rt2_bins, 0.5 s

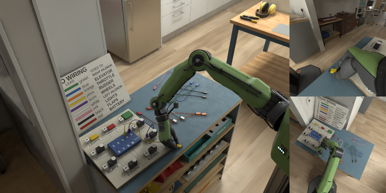R 390 -352 898, -45 28 -85, 65 76 -9, 2, tips 14 34 125, 16 58 126, 6 44 69, -10 40 61. Base. Camera 801 379 1941, -26 -71 -66, -93 37 -4

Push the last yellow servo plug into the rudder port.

0 128 128 148 138 133 131 255 128 128 128 128 128 128 128 128 127 128 129 127 128 128 128
